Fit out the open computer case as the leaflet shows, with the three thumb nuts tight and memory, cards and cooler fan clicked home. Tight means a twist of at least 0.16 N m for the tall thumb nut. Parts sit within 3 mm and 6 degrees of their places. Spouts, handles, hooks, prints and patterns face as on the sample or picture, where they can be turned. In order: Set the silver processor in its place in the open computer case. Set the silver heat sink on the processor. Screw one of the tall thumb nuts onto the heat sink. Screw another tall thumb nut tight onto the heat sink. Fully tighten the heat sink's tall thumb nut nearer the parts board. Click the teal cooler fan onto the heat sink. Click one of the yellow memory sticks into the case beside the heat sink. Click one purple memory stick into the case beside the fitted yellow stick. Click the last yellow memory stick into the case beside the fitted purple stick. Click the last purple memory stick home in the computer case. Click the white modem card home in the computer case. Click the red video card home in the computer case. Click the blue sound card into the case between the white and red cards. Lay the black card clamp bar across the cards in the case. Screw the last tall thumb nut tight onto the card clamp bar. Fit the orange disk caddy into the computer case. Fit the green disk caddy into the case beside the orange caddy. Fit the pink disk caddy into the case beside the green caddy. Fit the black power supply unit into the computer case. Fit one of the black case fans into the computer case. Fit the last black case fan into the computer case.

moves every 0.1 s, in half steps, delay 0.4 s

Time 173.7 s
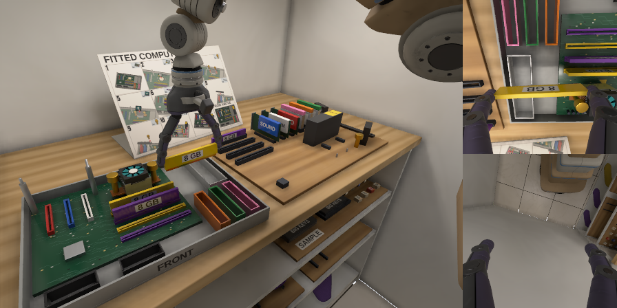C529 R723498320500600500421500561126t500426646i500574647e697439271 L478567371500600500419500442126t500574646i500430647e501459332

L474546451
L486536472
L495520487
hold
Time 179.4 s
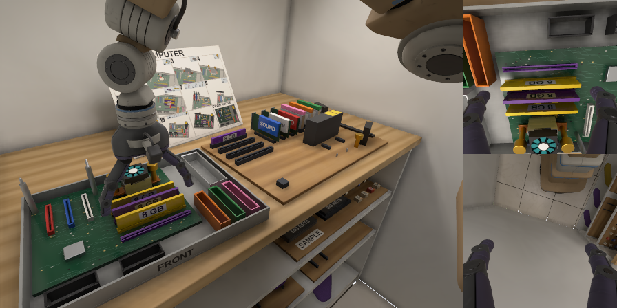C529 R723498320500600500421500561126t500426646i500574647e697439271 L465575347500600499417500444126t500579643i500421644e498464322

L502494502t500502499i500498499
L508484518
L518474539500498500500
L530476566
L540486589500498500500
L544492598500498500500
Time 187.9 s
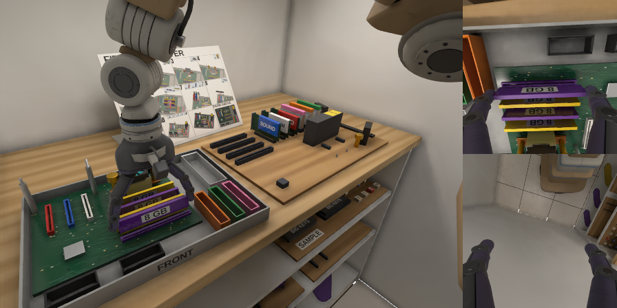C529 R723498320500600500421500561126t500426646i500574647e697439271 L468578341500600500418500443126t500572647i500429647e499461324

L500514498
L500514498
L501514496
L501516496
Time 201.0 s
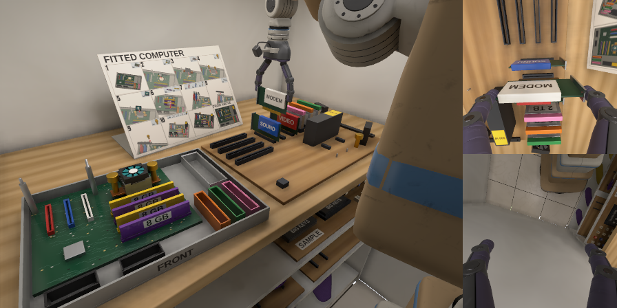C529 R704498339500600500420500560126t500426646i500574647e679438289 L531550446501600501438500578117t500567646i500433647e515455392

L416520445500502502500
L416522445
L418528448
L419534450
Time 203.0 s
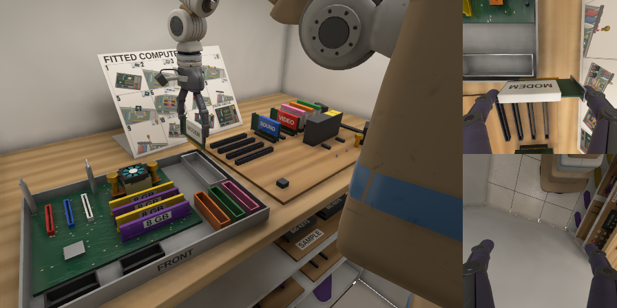C529 R692497329500600500420500560126t500426646i500574647e667438278 L472565408500600500440500580117t500567646i500433647e477460362

hold
hold
hold
hold
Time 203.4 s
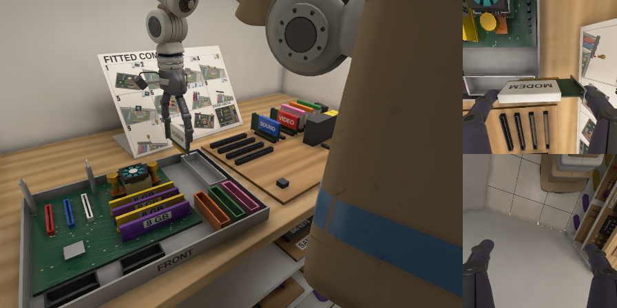C529 R689498326500600500420500560126t500426646i500574647e664439277 L468565405500600500440500580117t500567646i500433647e474460359

hold
hold
Le516490512
Le532478522
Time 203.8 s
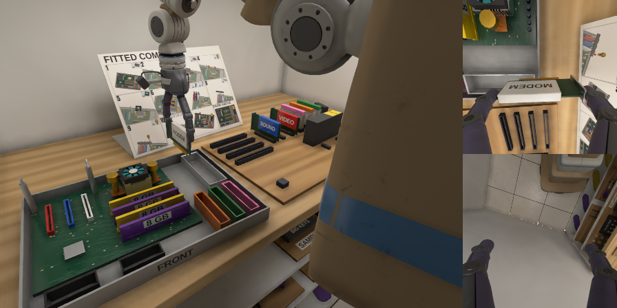C529 R688498326500600500420500560126t500426646i500574647e664439276 L468565405500600500440500580117t500567646i500433647e474460359

Le541474526
Le543478529
Le542482531
R499498496 L499494496e542486531
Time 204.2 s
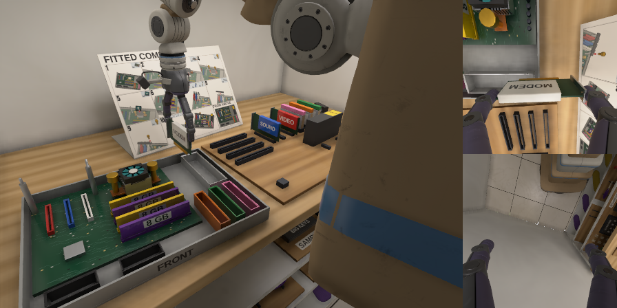C529 R688498326500600500420500560126t500426646i500574647e664439276 L468565405500600500440500580117t500567646i500433647e478457361

L488484483e530484511
L477468466
L463452448
L452444433500502500500
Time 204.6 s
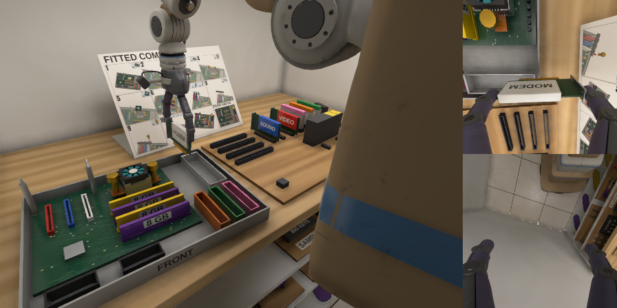C529 R688498326500600500420500560126t500426646i500574647e664438276 L468565405500600500440500580117t500567646i500433647e487452368

L446448425
L444458423500502500500
L441466420e511486488
L441470420e520494513
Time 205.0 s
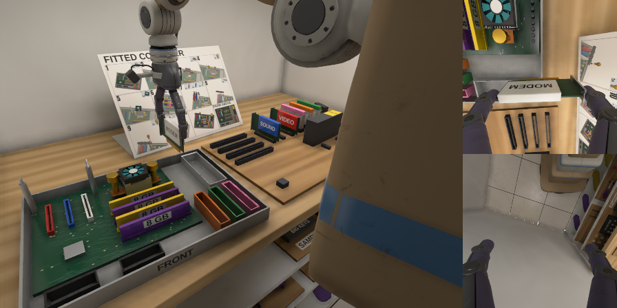C529 R688498326500600500420500560126t500426646i500574647e664438276 L462558397500600500440500580117t500567646i500433647e489446360

L441470420498502501500e504498501
L439472418e485500478
L438478415500502500500e474504469
L440486416
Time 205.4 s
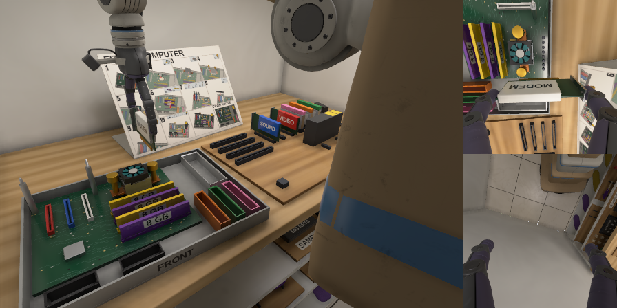C529 R688498326500600500420500560126t500426646i500574647e664439277 L449550380500600501441499581117t500567646i500433647e490442355

L451516431
L463552448
L478580470
L491590487
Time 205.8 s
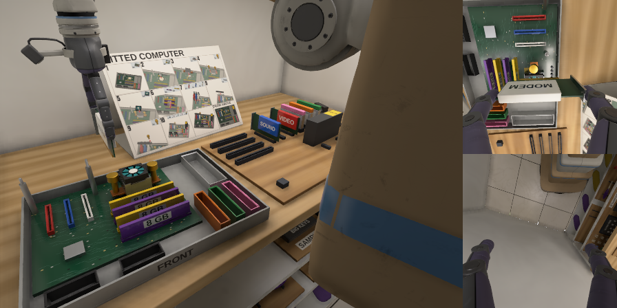C529 R688498326500600500420500560126t500426646i500574647e664439277 L436545363500600501443500582117t500567646i500433647e485443349

L499570496
L500540498
L502520499
L503514497
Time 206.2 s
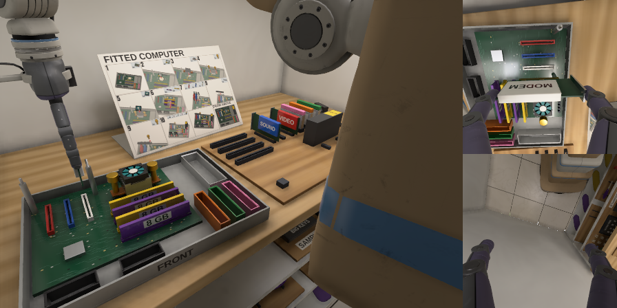C529 R688498326500600500420500560126t500426646i500574647e664439277 L429558353501600500443500582117t500567646i500433647e475453348

L500508498
hold
hold
hold
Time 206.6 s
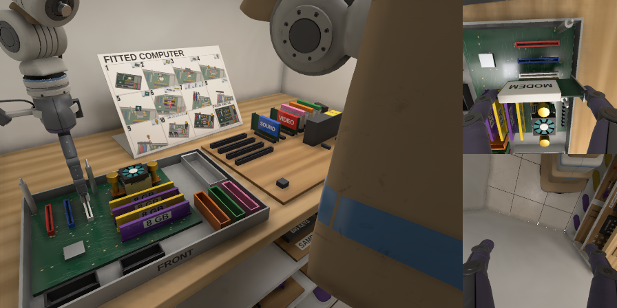C529 R688498326500600500420500560126t500426646i500574647e664439277 L429567353500600500443500582117t500567646i500433647e472457349

L499502496502502499500
L497510495503504497500t500468502i500549500
L497514495503502497500t500455500i500566493
L499514496t500455500i500568493
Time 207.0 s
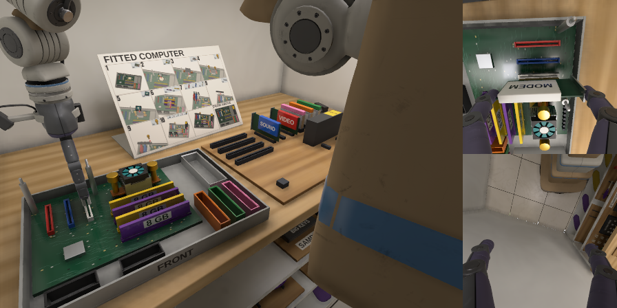C529 R688498326500600500420500560126t500426646i500574647e664439277 L429568353500600500443500582117t500567646i500433647e471457349

L499512496t500454499i500569491
L500512498
L502516499
L502520499
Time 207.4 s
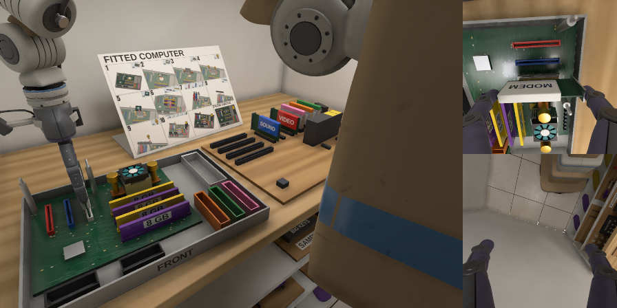C529 R688498326500600500420500560126t500426646i500574647e664439277 L428571353502600502444500583116t500566646i500433647e469460348

L502524499
L502526499
hold
hold
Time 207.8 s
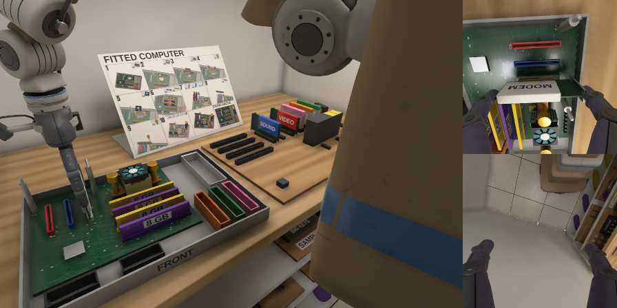C529 R689498326500600500420500560126t500426646i500574647e664439277 L428573353501600502444499583116t500565646i500433647e468461348

hold
L502510499
L502504499
L502496499
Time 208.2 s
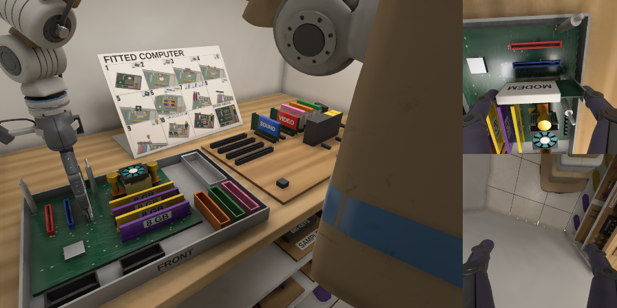C529 R689498326500600500420500560126t500426646i500574647e664439277 L428574353501600502444499583116t500565646i500433647e468462348

L502492499
L503492497
L503492497
hold
hold
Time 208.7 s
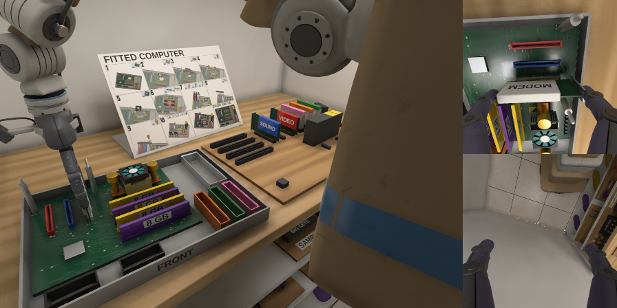C529 R688498326500600500420500560126t500426646i500574647e664439277 L428573353502600502444500583116t500565646i500433647e468461348

Lt500465501i500553498
Lt500488502i500518503
Lt500501500i500499500
R501498496 Lt500503500i500497500
Lt500504500i500495500
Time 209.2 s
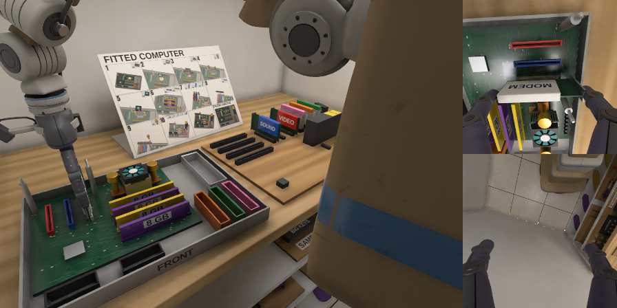C529 R688498326500600500420500560126t500426646i500574647e664439277 L428573353502600502444500583118t500566646i500432647e468461348

Lt500507500i500493499
Li500497500
Lt500503500
L500496498i500502501
L500484498t500499500
L500470498500500502500
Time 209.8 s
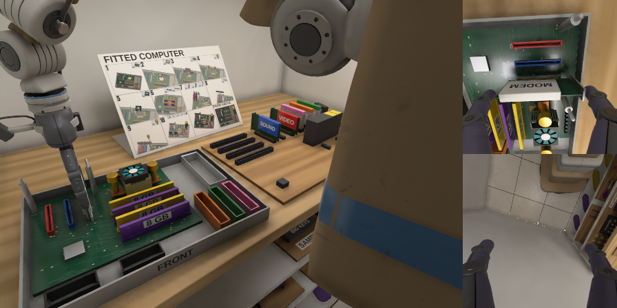C529 R689498326500600500420500560126t500426646i500574647e664439277 L428572353502600502444500583126t500574646i500425646e469460348

L500464498497500503500
L501468496
L501480496500500502500
L500492498
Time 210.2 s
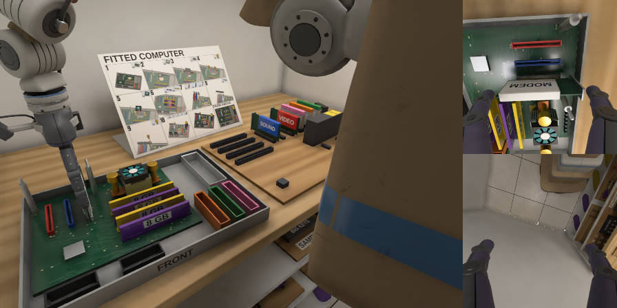C529 R688498326500600500420500560126t500426646i500574647e664439277 L428571353502600502444499583126t500575646i500426647e470458348

L500498498500500500500
L500498498
Lt500502499i500498499
hold
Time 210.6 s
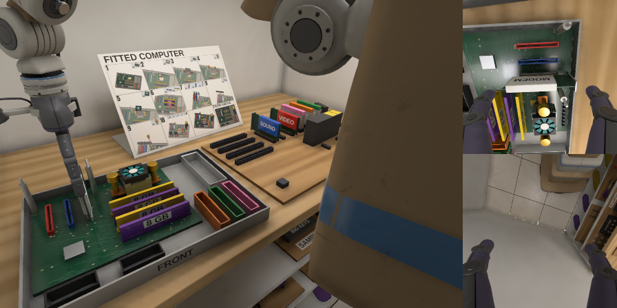C529 R688498326500600500420500560126t500426646i500574647e664439277 L428565353499600500444499583126t500574646i500426647e472455348

L501500496i500498499
hold
hold
hold
B503499500
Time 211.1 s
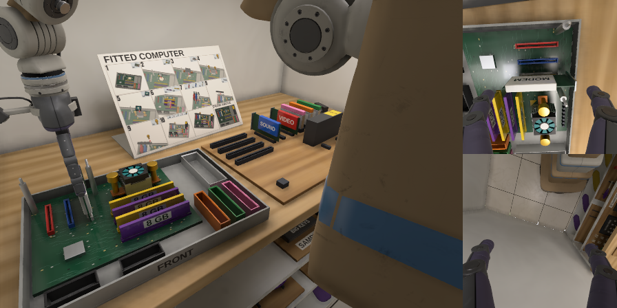C529 R688498326500600500420500560126t500426646i500574647e664439277 L428566353500600500444500583126t500576645i500425646e472456349

B512497500
B523495500
B530494500
B529495500
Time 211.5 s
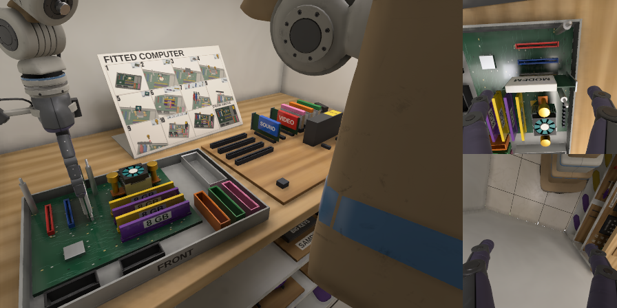C529 R688498326500600500420500560126t500426646i500574647e664439277 L428566353500600500444500583126t500576645i500424646e473456349

B521496500
B509498500
hold
hold
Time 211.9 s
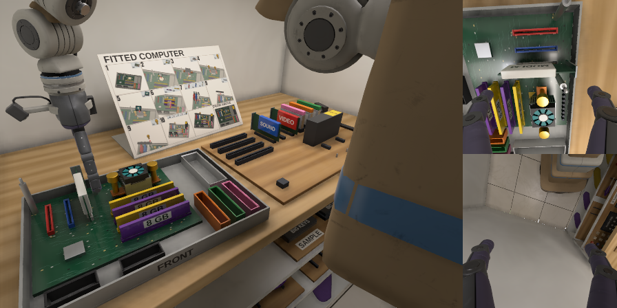C529 R696498333500600500420500560126t500426646i500574647e673439285 L436566360500600500444500583126t500576645i500424646e481456357

hold
hold
hold
hold
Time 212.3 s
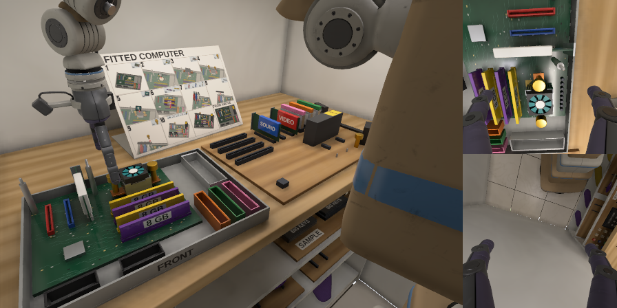C529 R698497335500600500420500560126t500426646i500574647e674438286 L438566362500600500444500583126t500576645i500424646e483456358

hold
hold
hold
L524492518500518500500
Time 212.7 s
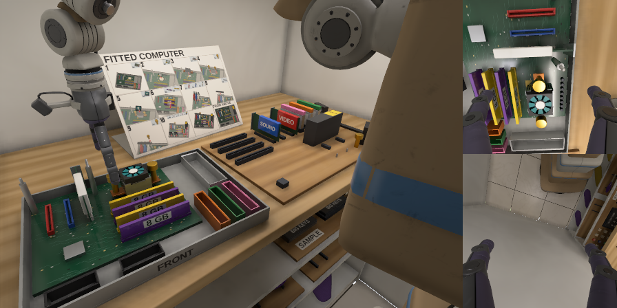C529 R699498336500600500420500560126t500426646i500574647e674439286 L439566363500600500444500583126t500576645i500424646e483456358

L548488538500538500500
L569486555500554500500
L579484566500564500500
L582484569500566500500
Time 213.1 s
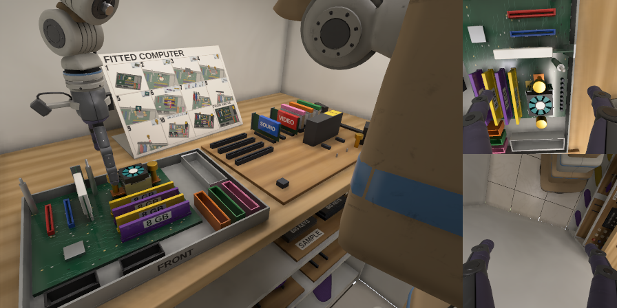C529 R699498335500600500420500560126t500426646i500574647e674439286 L439566363500600500445500584126t500576645i500424646e484455359

L582488569500566498500
L582490569502566499500
L586492570502568499500
L586494572500568498500
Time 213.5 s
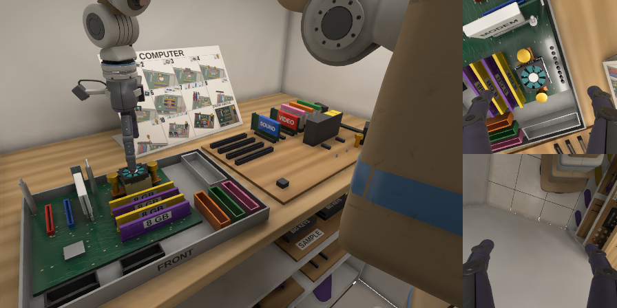C529 R699498336500600500420500560126t500426646i500574647e674439286 L455563376499600500485500599126t500576645i500424646e496449369

L586496572500568498500
L586498572500568498500e525494508
L584498569500568498500e507496497
L582494569502568499500e510500509
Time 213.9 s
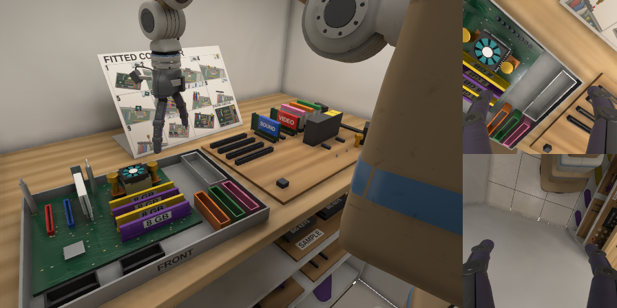C529 R699498335500600500420500560126t500426646i500574647e674439286 L473562392499600500535500594126t500576645i500424646e508446377

L586496572502568500500e514506520
L584498569502566500500e509514523
L586498572500568498500e506522528
L586496572500568498500e509528533
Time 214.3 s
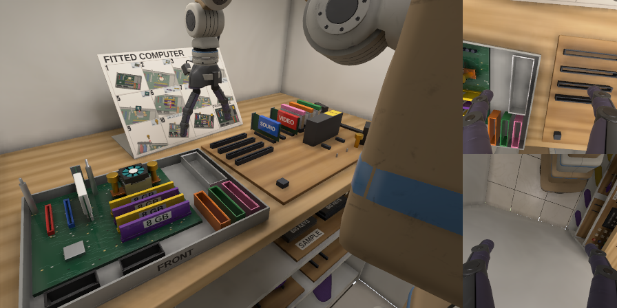C529 R699498336500600500420500560126t500426646i500574647e674438286 L491562408500600500577500563126t500576645i500424646e513445379

L586496572502568500500e515530539
L586496572502568500500e522534544
L584496569500566498500e533538545
L586498570500568498500e542542547
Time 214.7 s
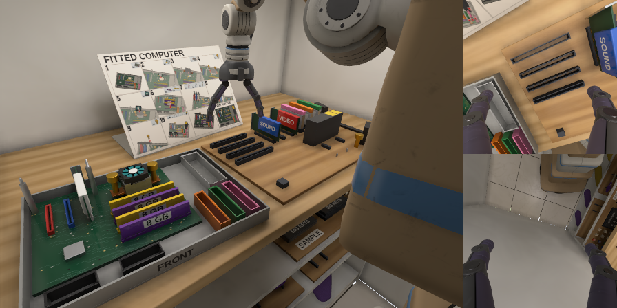C529 R699498336500600500420500560126t500426646i500574647e674439286 L510562424500600500598500517126t500576645i500424646e515449385

L586498572502568499500e552544547
L584502569502568499500e559550545
L576510561502562499500e564554540
L557518544502546500500e556548532
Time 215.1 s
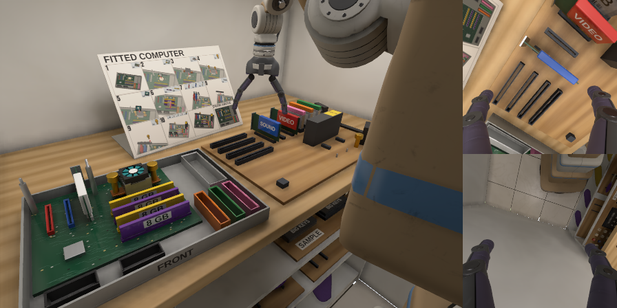C529 R699498336500600500420500560126t500426646i500574647e674439286 L528562440500600499594500467126t500576645i500424646e522457395

L533518524502526500500
L515510508500512498500
hold
hold
